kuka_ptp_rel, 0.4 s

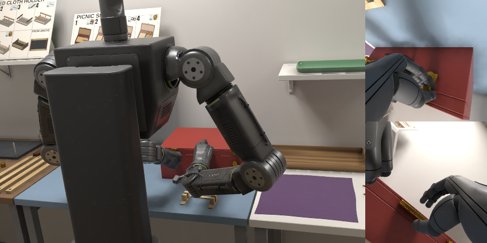R joints -3 34 -62 102 -103 -67 117, 401 -109 930, 93 3 -38, 38 4 93, 30, tips 12 16 104, 20 58 105, 5 59 105, -8 34 50, -18 33 45. L joints 17 27 -78 111 -38 -66 -48, 414 24 906, 97 25 -6, -14 71 69, 3, tips 13 -30 104, 20 -42 104, 6 -48 105, -9 -36 47, -18 -35 43. Torso joints 840. Base. Camera -895 -493 1468, 90 32 -29, 31 -95 -8

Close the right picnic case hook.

R: PTP_REL {A1 -0.21, A2 10.49, A3 -0.66, A4 2.02, A5 -3.52, A6 4.91, A7 -0.22}
R: GRIP(29.6)
R: SET_thumb({thumb_x 0.2, thumb_y 2.3, thumb_z 0.3})
R: SET_ring({ring_x 0.0, ring_y -0.5, ring_z 1.1})
R: SET_little({little_x 0.9, little_y 0.3, little_z -0.1})
L: GRIP(0.0)
